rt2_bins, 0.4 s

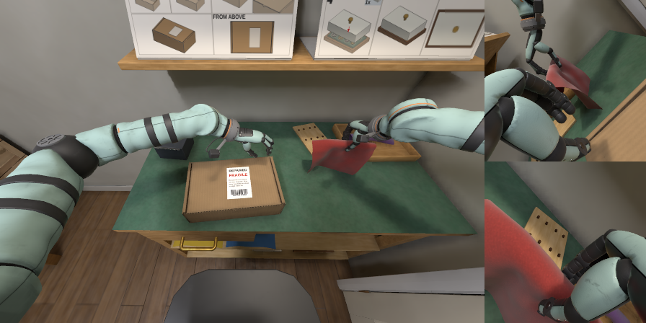R 538 -349 145, 3 1 -100, 100 1 3, 21, tips 14 18 105, 13 52 106, 3 51 105. L 496 -62 144, 2 -39 -92, -3 92 -39, 29, tips 12 -19 104, 18 -60 105, 3 -60 105. Base. Head 0 43. Camera 155 -1 536, 62 0 -79, 0 -100 0

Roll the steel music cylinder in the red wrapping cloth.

0 128 128 129 128 128 127 236 128 128 128 128 128 128 128 128 128 128 128 128 128 128 128 164 128 128 128 128 128 128 128 128 128 128 128 128 128 128
